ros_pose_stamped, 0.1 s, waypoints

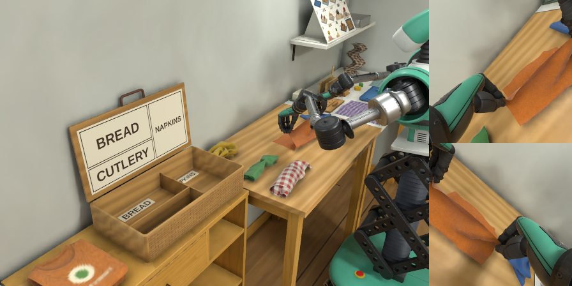R 477 -106 890, 2 2 -100, 100 5 2, 0, tips 12 40 124, 17 51 126, 5 46 123, -13 47 122, -28 49 109. L 517 118 888, -1 0 -100, -95 31 1, 0, tips 13 -43 125, 17 -53 126, 3 -47 126, -13 -47 121, -27 -49 109. Base. Camera -218 1688 1712, 53 -71 -46, -80 -59 0
right_pose: {position: {x: 0.4774, y: -0.1063, z: 0.8896}, orientation: {x: -0.687, y: -0.726, z: -0.013, w: 0.001}}
right_gripper: {position: 0.0000}
right_thumb: {thumb_x: 0.0125, thumb_y: 0.0396, thumb_z: 0.1244}
right_index: {index_x: 0.0173, index_y: 0.0515, index_z: 0.1257}
right_middle: {middle_x: 0.0047, middle_y: 0.0457, middle_z: 0.1235}
right_ring: {ring_x: -0.0125, ring_y: 0.0470, ring_z: 0.1219}
right_little: {little_x: -0.0280, little_y: 0.0494, little_z: 0.1095}
left_pose: {position: {x: 0.5169, y: 0.1184, z: 0.8875}, orientation: {x: 0.588, y: -0.808, z: -0.003, w: 0.005}}
left_gripper: {position: 0.0000}
left_thumb: {thumb_x: 0.0126, thumb_y: -0.0435, thumb_z: 0.1250}
left_index: {index_x: 0.0169, index_y: -0.0532, index_z: 0.1261}
left_middle: {middle_x: 0.0034, middle_y: -0.0471, middle_z: 0.1256}
left_ring: {ring_x: -0.0129, ring_y: -0.0468, ring_z: 0.1212}
left_little: {little_x: -0.0272, little_y: -0.0488, little_z: 0.1094}
base: {forward: 0.0000, left: 0.0000, turn_left: 0.000}

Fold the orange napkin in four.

right_pose: {position: {x: 0.4993, y: -0.1086, z: 0.8707}, orientation: {x: -0.700, y: -0.714, z: -0.010, w: -0.002}}
right_gripper: {position: 0.0005}
right_thumb: {thumb_x: 0.0171, thumb_y: 0.0624, thumb_z: 0.1145}
right_index: {index_x: 0.0193, index_y: 0.0358, index_z: 0.1195}
right_middle: {middle_x: 0.0044, middle_y: 0.0436, middle_z: 0.1223}
right_ring: {ring_x: -0.0125, ring_y: 0.0478, ring_z: 0.1219}
right_little: {little_x: -0.0279, little_y: 0.0494, little_z: 0.1095}
left_pose: {position: {x: 0.5435, y: 0.1156, z: 0.8685}, orientation: {x: 0.599, y: -0.801, z: -0.002, w: 0.001}}
left_gripper: {position: 0.0001}
left_thumb: {thumb_x: 0.0175, thumb_y: -0.0679, thumb_z: 0.1149}
left_index: {index_x: 0.0194, index_y: -0.0359, index_z: 0.1191}
left_middle: {middle_x: 0.0045, middle_y: -0.0411, middle_z: 0.1218}
left_ring: {ring_x: -0.0128, ring_y: -0.0485, ring_z: 0.1220}
left_little: {little_x: -0.0275, little_y: -0.0492, little_z: 0.1094}
base: {forward: 0.0003, left: 0.0000, turn_left: 0.000}
